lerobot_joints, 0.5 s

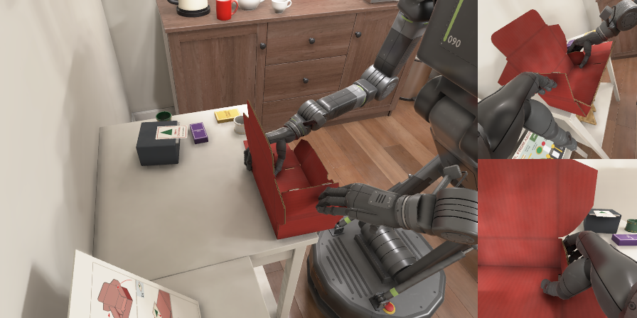R joints 0 12 -20 97 1 -23 54, 495 -87 804, 45 56 -69, 89 -30 34, 54, tips 21 14 124, 20 87 125, 4 80 125, -12 78 121, -27 80 109. L joints 12 52 -26 115 77 -47 -20, 391 170 889, 6 -32 -95, -64 72 -28, 96, tips 15 12 123, 20 -105 124, 4 -106 125, -13 -106 122, -29 -104 102. Torso joints 342. Base. Camera 736 518 1444, -20 -71 -68, -96 27 0
{"right_j1.pos": 0.3, "right_j2.pos": 11.8, "right_j3.pos": -20.1, "right_j4.pos": 96.9, "right_j5.pos": 0.6, "right_j6.pos": -23.1, "right_j7.pos": 53.6, "right_grip.pos": 56, "right_thumb_x.pos": 21.0, "right_thumb_y.pos": 14.3, "right_thumb_z.pos": 124.2, "right_index_x.pos": 20.5, "right_index_y.pos": 86.7, "right_index_z.pos": 125.5, "right_middle_x.pos": 4.0, "right_middle_y.pos": 80.1, "right_middle_z.pos": 125.5, "right_ring_x.pos": -12.5, "right_ring_y.pos": 77.7, "right_ring_z.pos": 121.4, "right_little_x.pos": -26.9, "right_little_y.pos": 80.2, "right_little_z.pos": 108.9, "left_j1.pos": 11.7, "left_j2.pos": 52.5, "left_j3.pos": -26.0, "left_j4.pos": 115.1, "left_j5.pos": 76.9, "left_j6.pos": -46.6, "left_j7.pos": -19.7, "left_grip.pos": 100, "left_thumb_x.pos": 14.9, "left_thumb_y.pos": 12.3, "left_thumb_z.pos": 123.0, "left_index_x.pos": 20.4, "left_index_y.pos": -105.3, "left_index_z.pos": 124.3, "left_middle_x.pos": 4.5, "left_middle_y.pos": -106.2, "left_middle_z.pos": 124.7, "left_ring_x.pos": -12.8, "left_ring_y.pos": -106.5, "left_ring_z.pos": 121.5, "left_little_x.pos": -28.5, "left_little_y.pos": -104.1, "left_little_z.pos": 102.4, "t1.pos": 341.8, "forward.pos": 0.0, "left.pos": 0.0, "turn_left.pos": 0.0}

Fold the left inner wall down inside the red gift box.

{"right_j1.pos": 0.1, "right_j2.pos": 11.5, "right_j3.pos": -20.1, "right_j4.pos": 96.2, "right_j5.pos": 0.1, "right_j6.pos": -22.5, "right_j7.pos": 53.3, "right_grip.pos": 59, "right_thumb_x.pos": 14.9, "right_thumb_y.pos": 10.7, "right_thumb_z.pos": 124.3, "right_index_x.pos": 20.7, "right_index_y.pos": 85.3, "right_index_z.pos": 125.6, "right_middle_x.pos": 3.9, "right_middle_y.pos": 79.8, "right_middle_z.pos": 125.4, "right_ring_x.pos": -12.5, "right_ring_y.pos": 77.5, "right_ring_z.pos": 121.4, "right_little_x.pos": -27.0, "right_little_y.pos": 80.0, "right_little_z.pos": 108.9, "left_j1.pos": -7.0, "left_j2.pos": 40.1, "left_j3.pos": -19.2, "left_j4.pos": 125.7, "left_j5.pos": 36.5, "left_j6.pos": -35.2, "left_j7.pos": 2.7, "left_grip.pos": 100, "left_thumb_x.pos": 14.9, "left_thumb_y.pos": 12.1, "left_thumb_z.pos": 122.7, "left_index_x.pos": 22.2, "left_index_y.pos": -102.0, "left_index_z.pos": 125.0, "left_middle_x.pos": 4.5, "left_middle_y.pos": -106.0, "left_middle_z.pos": 124.7, "left_ring_x.pos": -12.7, "left_ring_y.pos": -106.2, "left_ring_z.pos": 121.6, "left_little_x.pos": -28.3, "left_little_y.pos": -103.7, "left_little_z.pos": 102.3, "t1.pos": 341.6, "forward.pos": 0.0, "left.pos": 0.0, "turn_left.pos": 0.0}
